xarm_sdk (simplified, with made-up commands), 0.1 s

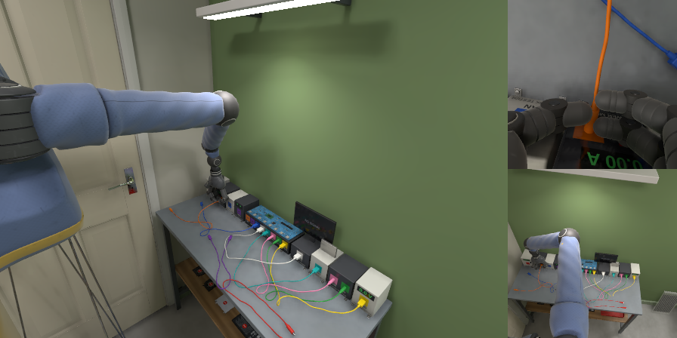R 847 80 43, 6 -1 -100, 0 100 -1, 1, tips 0 -12 159, 15 12 160, -15 12 160. Base. Camera 37 -882 814, 69 60 -41, 66 -75 1
arm.set_servo_cartesian([846.8, 79.7, 42.8, -179.3, 3.3, 180.0])
arm.set_gripper_position(7)
arm.move_thumb(0.0, -11.8, 158.8)
arm.move_index(15.2, 11.9, 159.7)
arm.move_middle(-15.2, 12.0, 160.2)
base.move(0.0, 0.0, 0.0)

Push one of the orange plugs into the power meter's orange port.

arm.set_servo_cartesian([848.8, 79.6, 43.3, -179.3, 3.3, 180.0])
arm.set_gripper_position(0)
arm.move_thumb(0.0, 3.3, 147.8)
arm.move_index(15.2, -0.1, 152.6)
arm.move_middle(-15.2, 0.0, 152.2)
base.move(0.1, 0.0, 0.0)
